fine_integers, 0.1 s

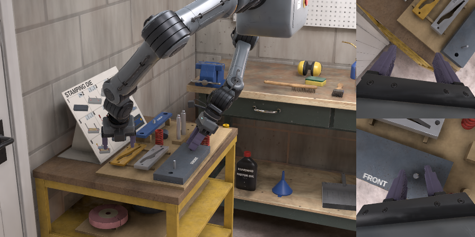R 287 -15 901, 47 28 -84, 52 -85 0, 38. L 408 328 1020, 30 -49 -82, -85 -52 0, 76. Base. Camera -415 1792 1710, 36 -87 -34, -92 -38 -1
28710,-1516,90138,-27651,-7769,-8300,3764,40818,32818,101968,23957,-13408,7527,7600,0,0,0

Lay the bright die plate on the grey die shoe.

28711,-1516,90538,-27652,-7768,-8299,3764,40897,31878,101567,23809,-13600,7480,7600,-10,4,0
